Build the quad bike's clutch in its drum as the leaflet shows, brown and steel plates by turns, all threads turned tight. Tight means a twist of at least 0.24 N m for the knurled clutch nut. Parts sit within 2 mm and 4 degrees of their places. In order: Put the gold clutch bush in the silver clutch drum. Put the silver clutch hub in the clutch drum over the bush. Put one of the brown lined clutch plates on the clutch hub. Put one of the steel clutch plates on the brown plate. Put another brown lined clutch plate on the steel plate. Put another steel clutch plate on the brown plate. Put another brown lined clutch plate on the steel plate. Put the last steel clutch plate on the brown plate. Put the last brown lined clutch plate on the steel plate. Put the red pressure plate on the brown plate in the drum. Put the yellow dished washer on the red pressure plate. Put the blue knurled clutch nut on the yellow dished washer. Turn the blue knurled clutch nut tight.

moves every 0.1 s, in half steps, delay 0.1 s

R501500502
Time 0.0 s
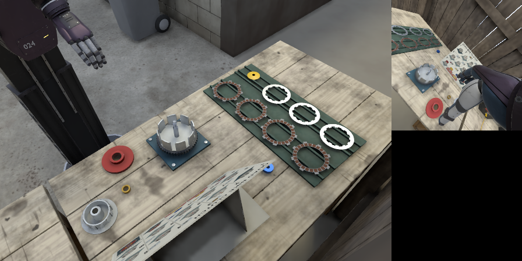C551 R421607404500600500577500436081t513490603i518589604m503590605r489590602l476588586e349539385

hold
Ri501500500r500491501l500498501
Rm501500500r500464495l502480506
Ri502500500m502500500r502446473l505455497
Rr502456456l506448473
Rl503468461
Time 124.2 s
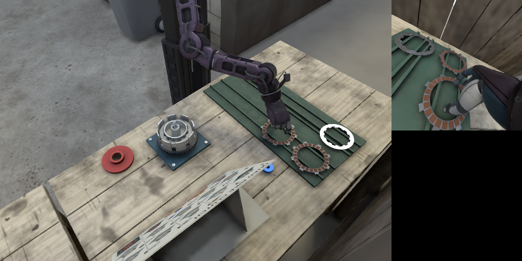C551 R563686398513599506532501405031t513507605i517567605m505534554r492532550l482532546e491636452

hold
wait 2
R498498503
hold
R496498502
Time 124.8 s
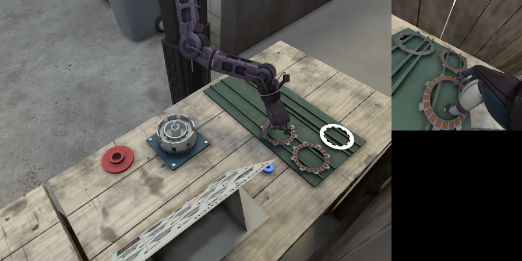C551 R563686398513599506532501405031t513507605i517567605m505534554r492532550l482532546e491636452

hold
hold
hold
R501514503500514500500
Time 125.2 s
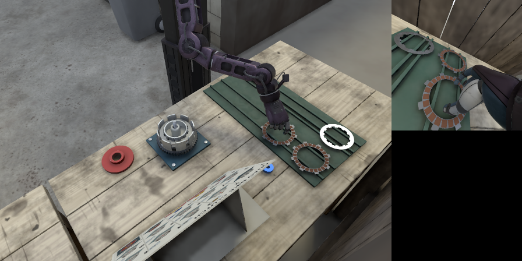C551 R562686398513599506532501405031t513507605i517567605m505534554r492532550l482532546e490636452

R500526504500526500500
R501530506500522500500
R502522504
R502516501
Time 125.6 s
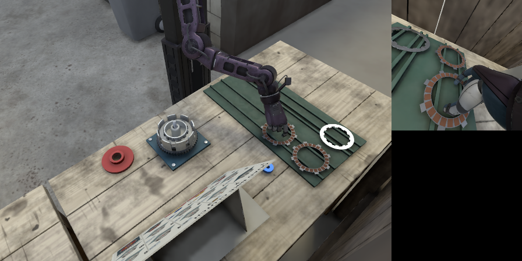C551 R562690398514599504520501402031t513507605i517567605m505534554r492532550l482532546e493638455

R499510502
hold
hold
hold
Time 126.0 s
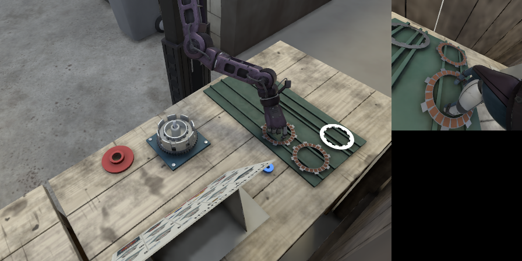C551 R562693398514599504520501402031t513507605i517567605m505534554r492532550l482532546e494638455

Rt500490500i500504501
Ri500509501
Ri500510500
Rt500497499i500509500
Rt500498499i500509499
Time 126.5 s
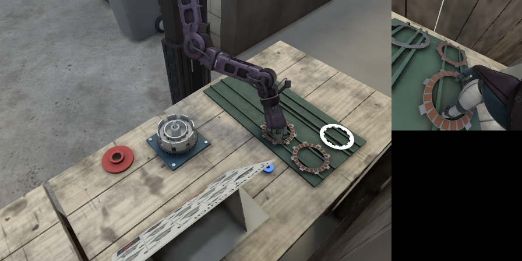C551 R562693398514599504520501402043t513498605i517573606m505534554r492532550l482532546e494638455

Rt499496499i500511499
Rt499494499i500513498
Rt499492498i501515497
Rt499489498i501517495
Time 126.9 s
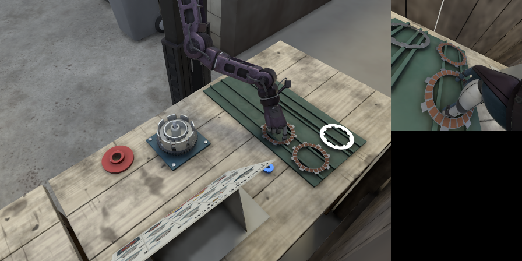C551 R562693398514599504520501402041t513502605i517578606m505534554r492532550l482532546e494638455

Rt499486497i501515495
hold
hold
R499466502
R494432501498498499500
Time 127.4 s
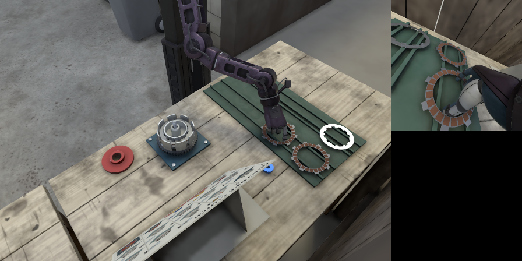C551 R562693398514599504520501402041t513503605i518579605m505534554r492532550l482532546e494638455

R474408500500494500500
R448406500500490500500e430476469
R423416498502488501500
R405430496502490501500
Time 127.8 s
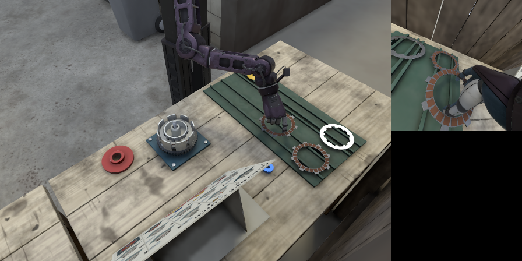C551 R557678398514599504523501403041t513504605i518580605m505534554r492532550l482532546e486636452

R395446496502490501500
R390456498500490500500
R387464498502492501500
R385468497502492501500
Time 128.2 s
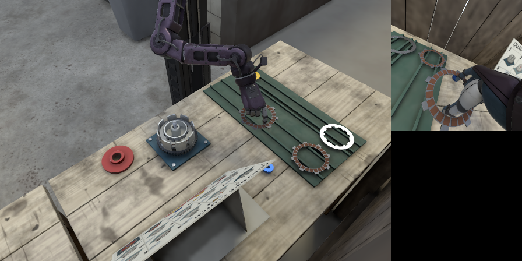C551 R538666397514599505530501404041t513504605i518580605m505534554r492532550l482532546e464629449

R383474496502492501500
R383480496502492501500
R385484494502492501500
R385484494500492500500
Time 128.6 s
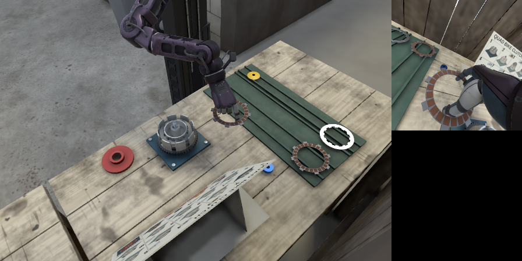C551 R515661396513599507535502406041t513504605i518580605m505534554r492532550l482532546e443616451

R385490494500492500500
R383496496501492503500
R382502495501490503500
R386508495501490503500
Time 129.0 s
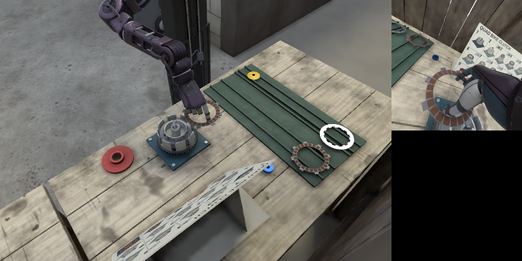C551 R491659395513599508540502409041t513504605i518580605m505534554r492532550l482532546e429607460

R408516495499488502500e481504537
R437522497499488502500e495520526
R468518498e503520514
R490508501
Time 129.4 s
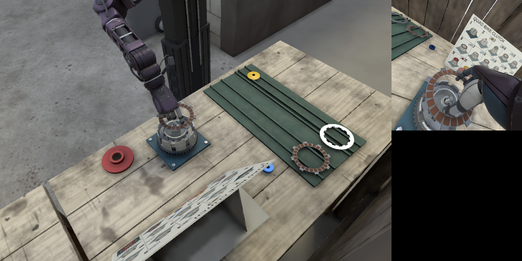C551 R472661394512599508547502412041t513504605i518580605m505534554r492532550l482532546e424607468

hold
hold
hold
hold
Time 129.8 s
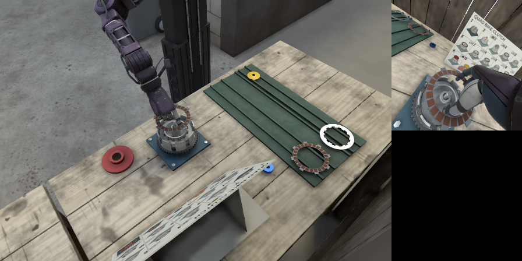C551 R471663394511599509548502412041t513504605i518580605m505534554r492532550l482532546e424608469

hold
R507500500
hold
hold
hold
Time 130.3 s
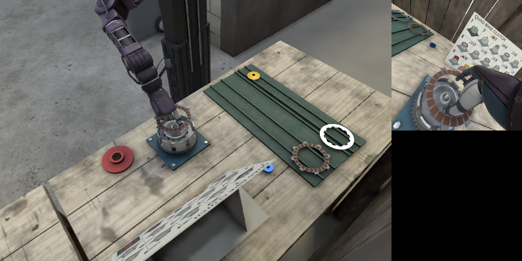C551 R471663394511599509548502412041t513504605i518580605m505534554r492532550l482532546e424608468

R503518502499500502500
R503538502498500503500
R503550502
R503548502
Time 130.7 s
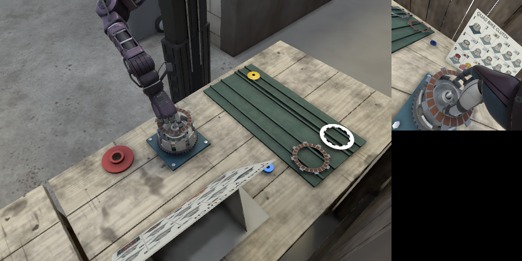C551 R471668394510599508548502412041t513504605i518580605m505534554r492532550l482532546e425609468

R502536501
R502520501
hold
hold
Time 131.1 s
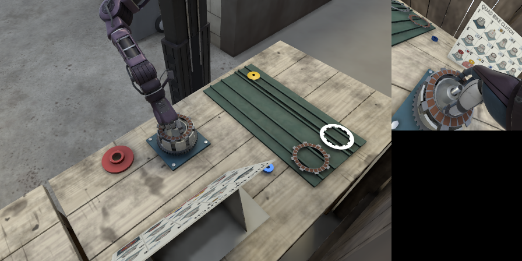C551 R471674394510599508548502412041t513504605i518580605m505534554r492532550l482532546e427612468

hold
hold
R502498501503500499500
hold
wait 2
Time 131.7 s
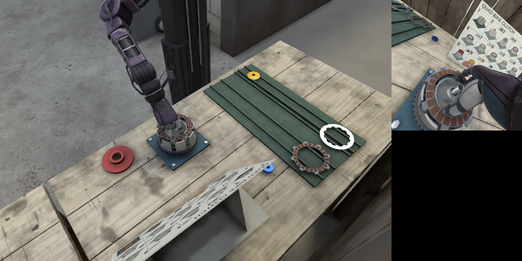C551 R471674394510599509548503412041t513504605i518580605m505534554r492532550l482532546e427612468

Rt501506499i500490500
Ri500489500
R502500501
hold
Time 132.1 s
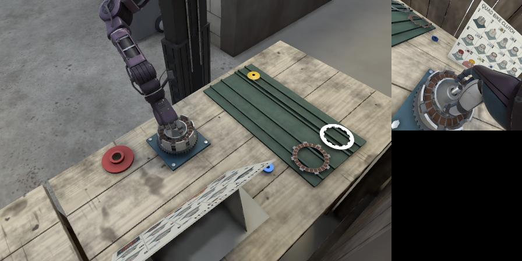C551 R471674394510599509548503412032t514508605i518571605m505534554r492532550l482532546e427612468

Rt499501500
hold
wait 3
R502464501
R502426501
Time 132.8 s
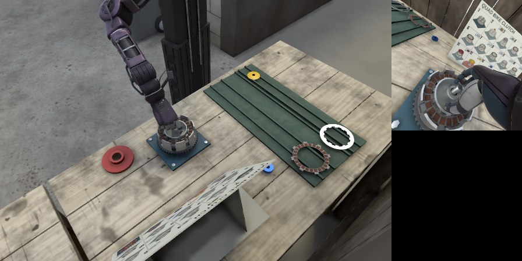C551 R471674394510599509548503412029t513510605i518569605m505534554r492532550l482532546e427612468

R502396501
R503388502e488482504
R504400500e494492501
R504426500e497492498
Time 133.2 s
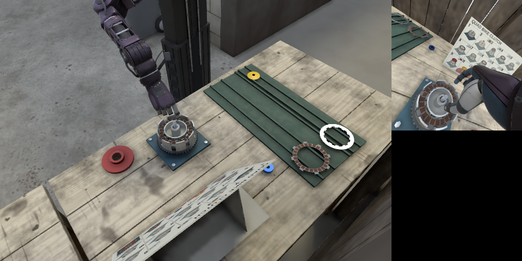C551 R471654394510599508548503412029t513510604i518569605m505534554r492532550l482532546e423607469

R503458499
hold
hold
hold
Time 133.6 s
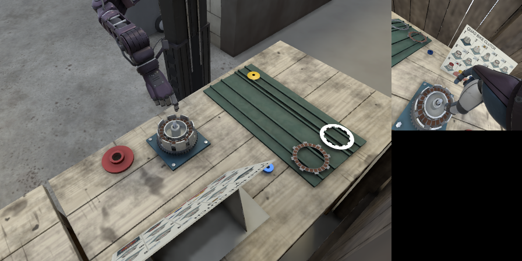C551 R471646394510599509548503412029t513510604i518569605m505534554r492532550l482532546e423605468

B501497502
B506490507
B513478514
B519467522
B524459527
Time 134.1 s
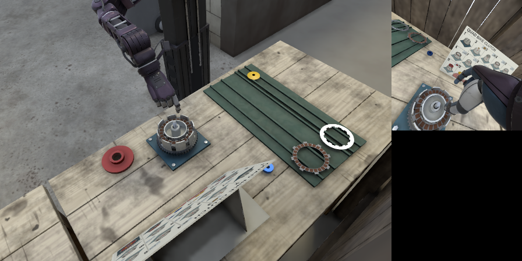C551 R473646390510599508550502413029t513510604i518569605m505534554r492532550l482532546e424605462

B528453532
B529450533
B529450533
B528453531
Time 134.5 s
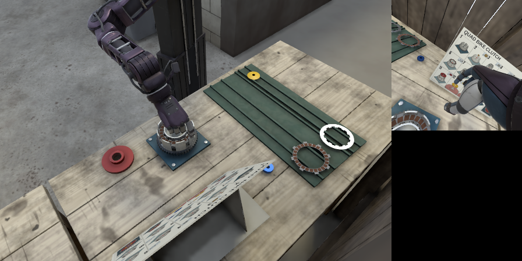C551 R483647365509599510557503418029t513510604i518569605m505534554r492532550l482532546e428605434

R503498505 B524459527
B519467522
B512479515
B506490507
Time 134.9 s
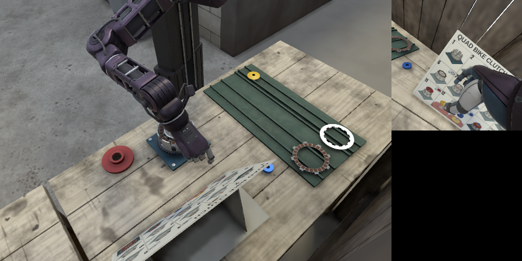C551 R494647344508599511564503423029t513510604i518569605m505534554r492532550l482532546e433605410

hold
hold
hold
hold
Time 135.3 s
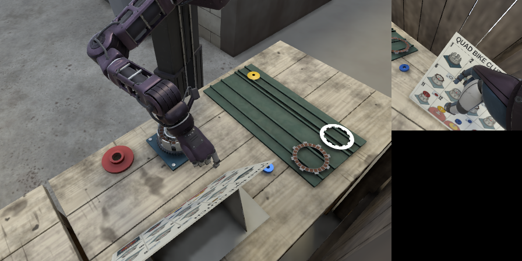C551 R496646343508599511565503424029t513510604i518569605m505534554r492532550l482532546e434605406

hold
hold
hold
hold
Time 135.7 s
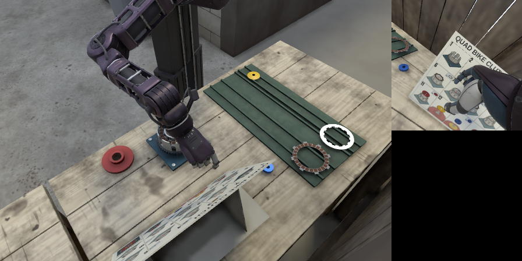C551 R496647342508599511564503424029t513510604i518569605m505534554r492532550l482532546e434605406

hold
hold
R528486511500502500500
R558474523500504500500
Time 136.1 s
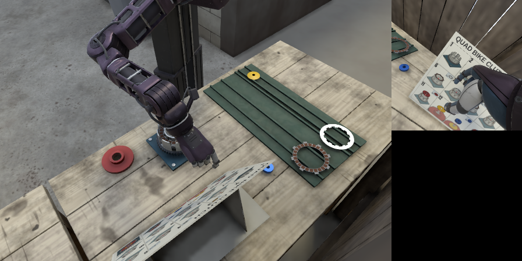C551 R496646342508599511564503424029t513510604i518569605m505534554r492532550l482532546e434605406

R587476534499504499500
R601490540500504500500
R607502542500504500500
R609506542
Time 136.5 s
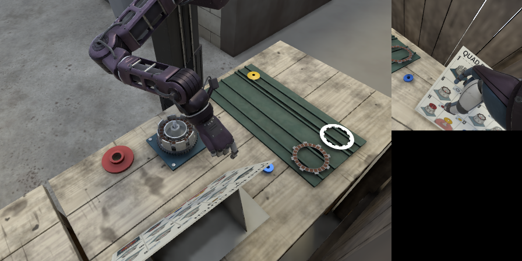C551 R510643348509599510562503422029t513510604i518569605m505534554r492532550l482532546e438604401

R609510542500502497500
R608514541500502497500e563460436
R594516538
R580514533501502499500
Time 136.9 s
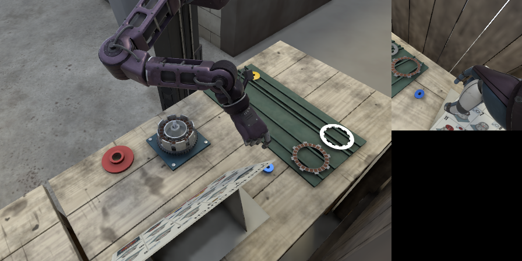C551 R532645356509599510561502421029t513510604i518569605m505534554r492532550l482532546e448599389

R573516529501504499500e559518474
R581520531e569582498
R597526538500502497500
R608530544
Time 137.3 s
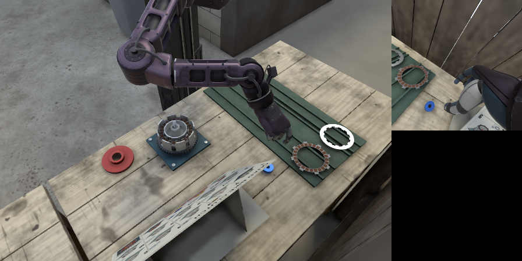C551 R547649361510599510559503419029t513510604i518569605m505534554r492532550l482532546e461601383

R608534544499502499500e603572511
R605536544e601548509
R600540541499502499500e598544517
R597546541
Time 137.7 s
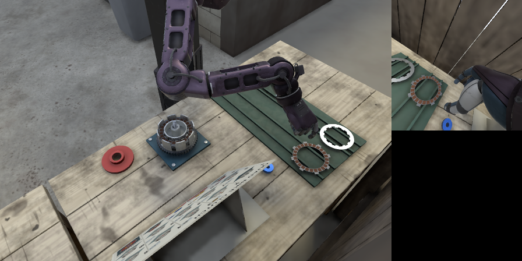C551 R568655369510599510558502419029t513510604i518569605m505534554r492532550l482532546e482618385

R594552538499504499500
R590560537
R582568536500504497500
R573582532
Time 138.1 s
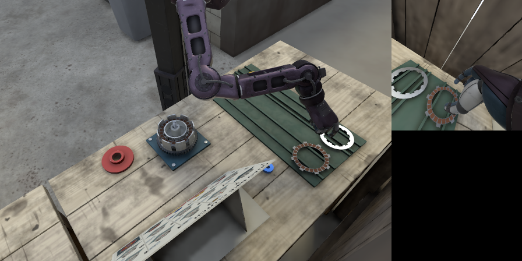C551 R587665377511599509557502418029t513510604i518569605m505534554r492532550l482532546e501627392

R560588525499504499500
R537584516499504499500
R519568510
R501542504
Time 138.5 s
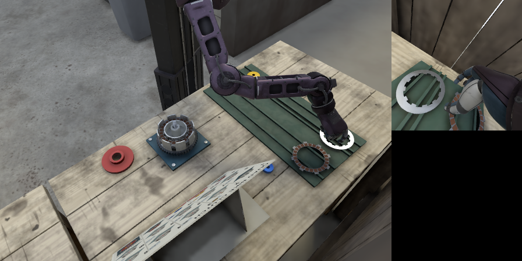C551 R600681382511599509555501417029t513510604i518569605m505534554r492532550l482532546e514632402

hold
hold
hold
R499500501
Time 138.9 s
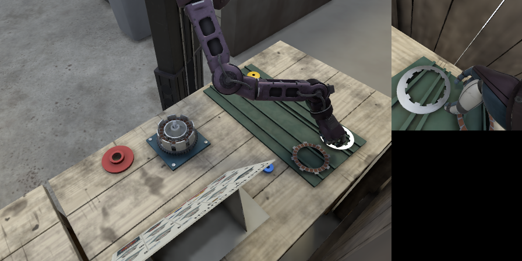C551 R600686382512599509555501416029t513510604i518569605m505534554r492532550l482532546e515634404

hold
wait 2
R496500501
hold
R499498501
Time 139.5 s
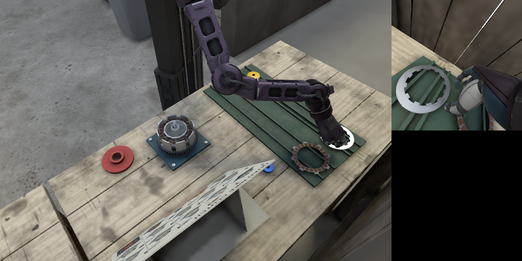C551 R600687382512599509555501416029t513510604i518569605m505534554r492532550l482532546e514634404

hold
hold
R500510503
R500522503
R499528501
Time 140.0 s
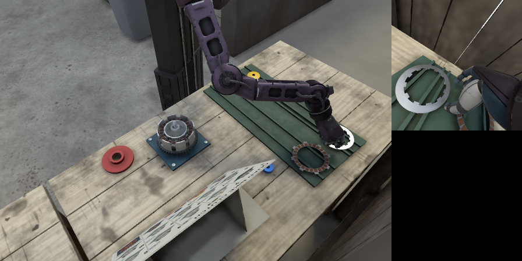C551 R600688382512599509555501416029t513510604i518569605m505534554r492532550l482532546e514634404

R499526501
R500518503
R500512503
R501504504
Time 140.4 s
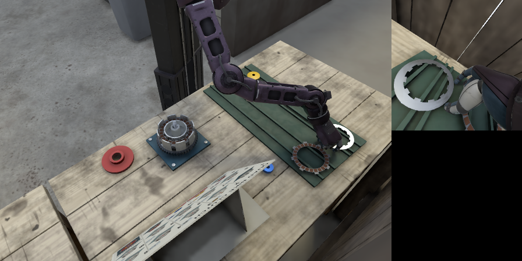C551 R600693382512599509555501416029t513510604i518569605m505534554r492532550l482532546e515635406

R503500506
R507498507
R510498510
R513498513
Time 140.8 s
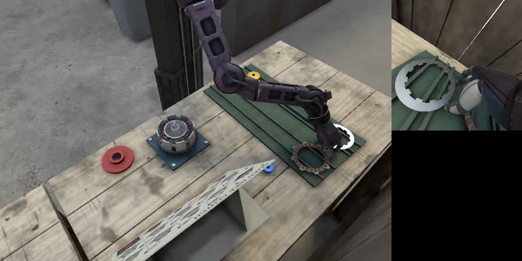C551 R601693382512599509555501416029t513510604i518569605m505534554r492532550l482532546e516635407

R513498513
R509498508
hold
R497492500
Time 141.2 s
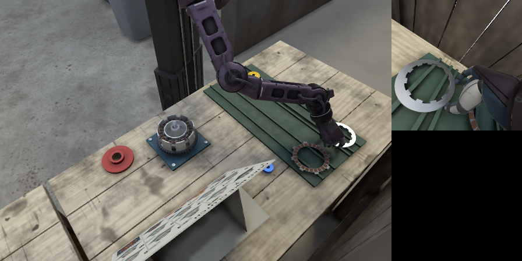C551 R603693384512599509555501416029t513510604i518569605m505534554r492532550l482532546e518635408

R496482499
R500474503
R511470511500502500500
R527476524500510500500
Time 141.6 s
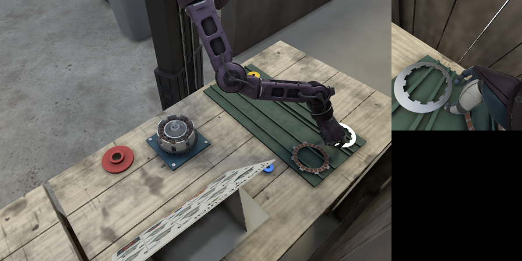C551 R603690384512599509555501416029t513510604i518569605m505534554r492532550l482532546e518635407

R540486533500516500500
R546494539499520501500
R544496538499520501500
R530498526500514500500
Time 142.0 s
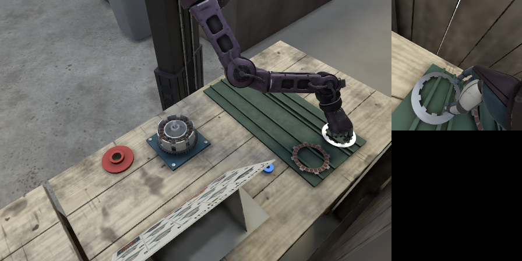C551 R611687390513599508545501411029t513510604i518569605m505534554r492532550l482532546e525634412

hold
hold
hold
hold
